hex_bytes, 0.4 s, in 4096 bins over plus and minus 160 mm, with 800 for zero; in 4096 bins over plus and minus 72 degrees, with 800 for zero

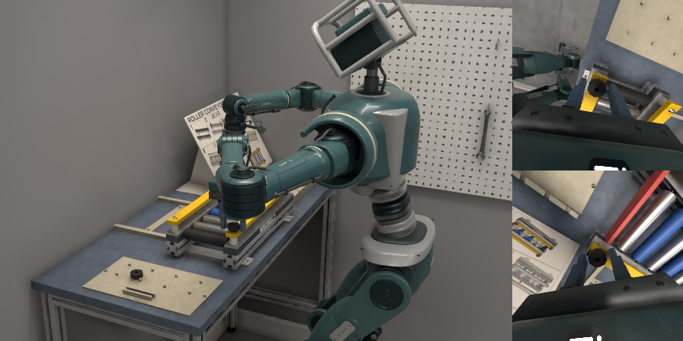R -59 661 1822, 0 100 0, 40 0 -92, 41. L -51 661 1412, 1 100 -1, -96 1 28, 41. Base. Camera 1586, 0 34 94, 100 -1 0

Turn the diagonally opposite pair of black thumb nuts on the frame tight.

8008008008007FF7FBFE6800800800800800800FE3800800800
